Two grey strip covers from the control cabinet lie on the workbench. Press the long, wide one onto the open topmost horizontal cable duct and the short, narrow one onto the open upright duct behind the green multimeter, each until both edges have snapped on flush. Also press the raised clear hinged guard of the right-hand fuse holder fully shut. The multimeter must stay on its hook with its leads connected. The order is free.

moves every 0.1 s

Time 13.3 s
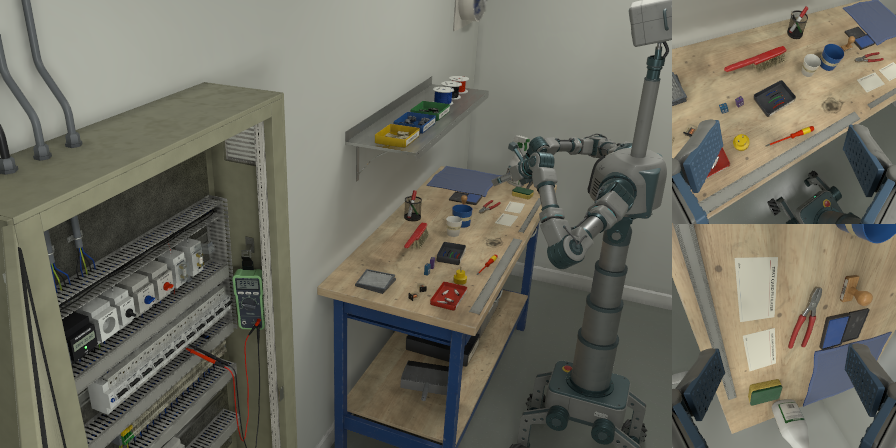C526 R706806983478592534413466536096e794765989 L651740837465556575586486550096e682765739

R543505506500507477500e497495501
R538502504500505480500
R532499504500505483500
R526498503500504486500
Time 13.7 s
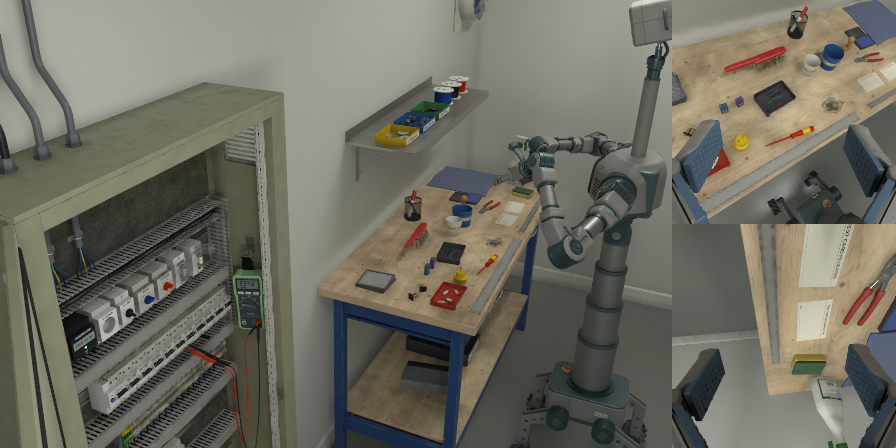C526 R722807985507594534410492542096e794763989 L651740837465556575586486550096e682765739

R520497502500503489500
R513497501500502493500
R507497500
R503498500500501499500
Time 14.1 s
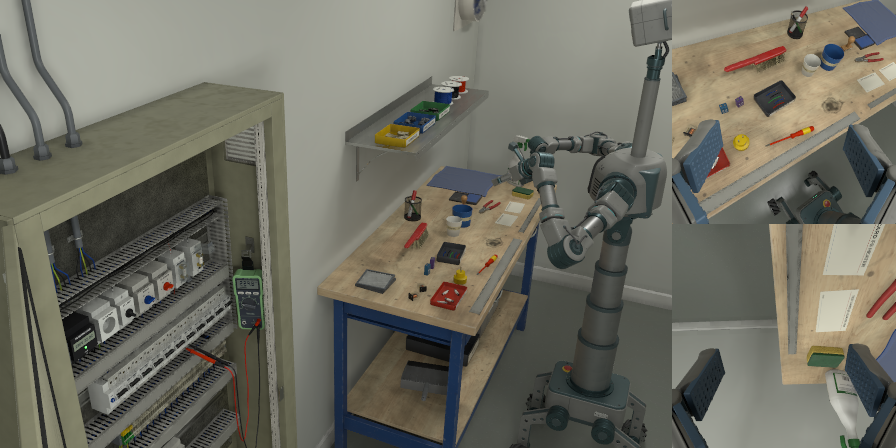C526 R726807985516593533410500544096e794763989 L651740837465556575586486550096e682765739

hold
hold
hold
hold
R502497500
